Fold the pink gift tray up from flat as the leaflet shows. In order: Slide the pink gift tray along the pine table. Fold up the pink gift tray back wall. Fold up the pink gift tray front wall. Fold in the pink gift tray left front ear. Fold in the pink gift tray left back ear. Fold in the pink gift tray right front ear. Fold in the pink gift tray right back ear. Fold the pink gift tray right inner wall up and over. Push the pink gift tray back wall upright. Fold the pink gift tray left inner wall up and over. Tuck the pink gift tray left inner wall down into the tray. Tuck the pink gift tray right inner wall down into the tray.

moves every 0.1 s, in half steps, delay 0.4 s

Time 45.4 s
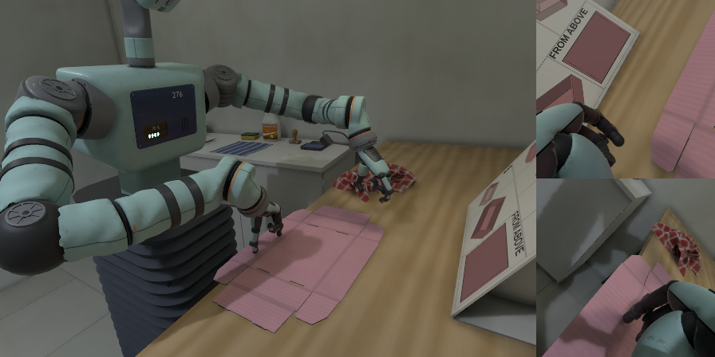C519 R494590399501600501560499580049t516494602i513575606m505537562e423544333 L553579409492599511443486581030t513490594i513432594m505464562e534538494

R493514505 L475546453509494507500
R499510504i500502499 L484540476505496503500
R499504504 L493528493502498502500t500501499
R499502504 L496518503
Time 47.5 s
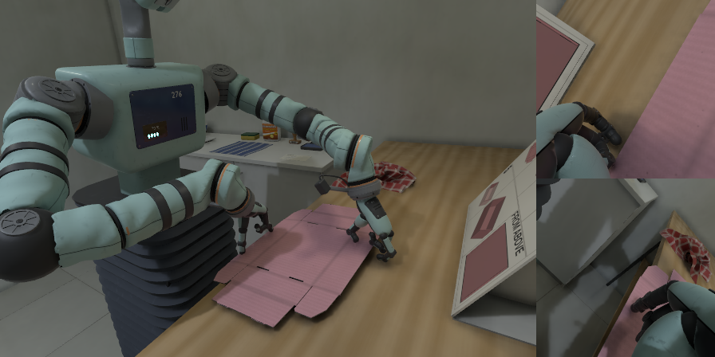C519 R487593403501600501560499580061t513490602i512592603m505537562e421547334 L544594385483596522440472575030t513490591i513432591m505463562e526542467

hold
Rt500504501
hold
hold
Ri500499501
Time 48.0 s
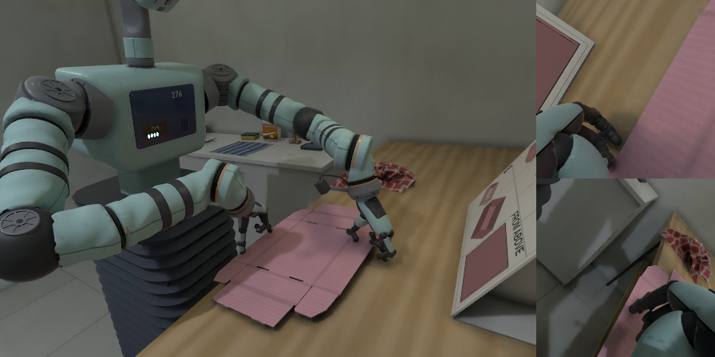C519 R487593403501600501560499580059t513491603i513589604m505537562e421547334 L544594385483596522440472575030t513490591i513432591m505463562e527542467

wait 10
Lt499501500
Rt499504501
Ri499498500
hold
Ri499497500 Lt501500500
Ri500497501
Rt499503500i500496501
Ri501495501
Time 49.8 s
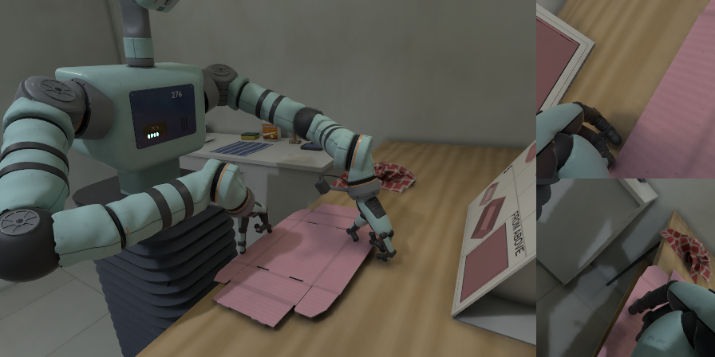C519 R487593403501600501560499580058t513491603i512588604m505537562e421547334 L544594385483596522440472575030t512490591i513432591m505463562e527542467

Ri501494501 Lt500499500
Ri501494502
R500502502i501494502 L497498505500500502500
Ri501494502 L493498507502500502500
Rt500501500i501494501 L487496510502500502500
R498504500i501494501 L484496512
L482498515498500498500
